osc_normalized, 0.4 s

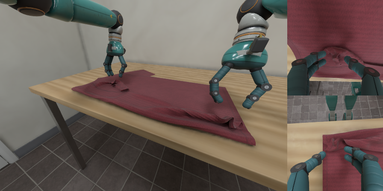R 510 -74 72, -44 -1 -90, 0 100 -1, 46, tips 0 -32 146, 12 31 147, -12 31 147. L 590 395 63, -21 -2 -98, 0 -100 2, 46, tips 0 32 146, 12 -31 147, -12 -31 147. Base. Head 26 29. Camera 187 39 216, 79 38 -48, 43 -90 0

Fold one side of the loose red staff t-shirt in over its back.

[0.134, -0.008, 0.200, 0.004, -0.224, 0.004, 0.26, 0.000, 0.000, 0.000, 0.000, 0.000, 0.000, 0.000, 0.000, 0.000, 0.019, 0.004, 0.190, -0.006, -0.098, 0.002, 0.27, 0.000, 0.000, 0.000, 0.000, 0.000, 0.000, 0.000, 0.000, 0.000, 0.000, 0.000, 0.000, 0.000, 0.000]
